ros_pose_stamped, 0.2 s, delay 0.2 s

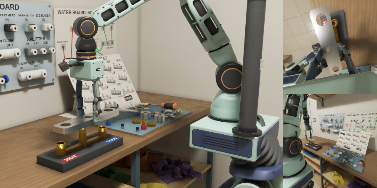R 373 352 151, 0 -1 -100, 100 1 0, 57. Base. Camera -403 1182 467, 55 -81 -21, -82 -57 1
pose: {position: {x: 0.3729, y: 0.3523, z: 0.1514}, orientation: {x: 0.704, y: 0.710, z: -0.005, w: 0.002}}
gripper: {position: 0.0571}
base: {forward: 0.0000, left: 0.0000, turn_left: 0.000}

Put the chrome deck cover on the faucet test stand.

pose: {position: {x: 0.3677, y: 0.3630, z: 0.1392}, orientation: {x: 0.704, y: 0.710, z: -0.004, w: 0.000}}
gripper: {position: 0.0479}
base: {forward: -0.0001, left: -0.0002, turn_left: 0.000}
